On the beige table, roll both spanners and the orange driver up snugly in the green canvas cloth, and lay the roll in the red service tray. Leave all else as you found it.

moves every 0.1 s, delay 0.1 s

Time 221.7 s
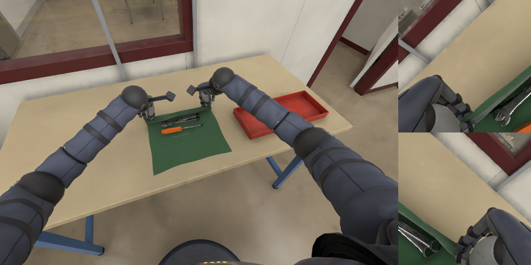C553 R505633387500600502462498592000t515535624i521548625m505549625r488548622l473549609e574596310 L451634370499600502521502402000t515467623i520453624m505456624r487453622l472451609e408602282

R510506471 L509507471
R510509472 L508510471
R510513473e520507486 L507514473
R509516476e518506486 L507517476
R508518480 L506518480
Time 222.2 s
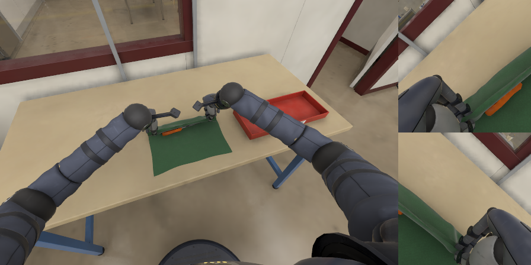C553 R510636371499600502462498592000t515535624i521548625m505549625r488548622l473549609e585601302 L456638355499600502521502402000t515467623i520453624m505456624r487453622l472451609e405607274

R506517484 L504516485
R504511491 L502510491
L500504497
hold
hold
